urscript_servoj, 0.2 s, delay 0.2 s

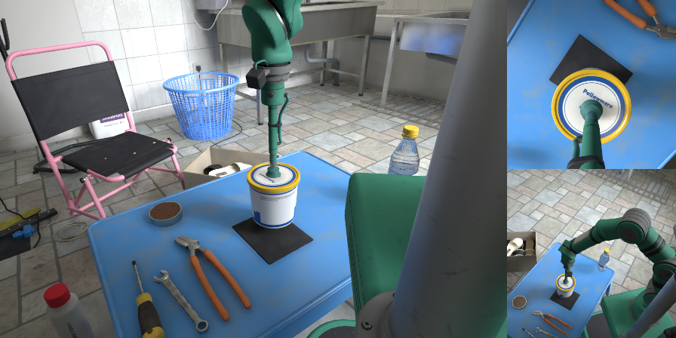R joints -45 11 39 98 -11 38 36, 384 323 545, 1 0 -100, 0 100 0, 0. Torso joints 306. Camera -199 245 889, 86 18 -49, 18 -98 -4
servoj([-0.7890, 0.1907, 0.6754, 1.7020, -0.1842, 0.6563, 0.6325])
rq_move(255)
set_torso([0.306])

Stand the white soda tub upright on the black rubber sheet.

servoj([-0.8247, 0.1922, 0.7087, 1.7194, -0.1577, 0.6011, 0.6733])
